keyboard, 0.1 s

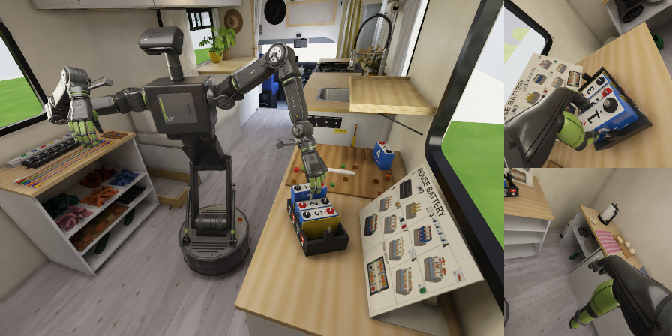R -602 344 771, -1 100 0, 32 0 -95, 96, tips 15 -12 123, 21 106 124, 4 106 125, -13 107 122, -28 104 102. L 197 574 697, 13 99 3, -17 0 99, 41, tips 14 -18 124, 24 -74 126, 6 -75 125, -10 -43 56, -22 -42 51. Base. Camera 726, -4 56 83, 100 7 0

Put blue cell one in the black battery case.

L> f7 s1 q1 j1 x15 thumb 2 0 1
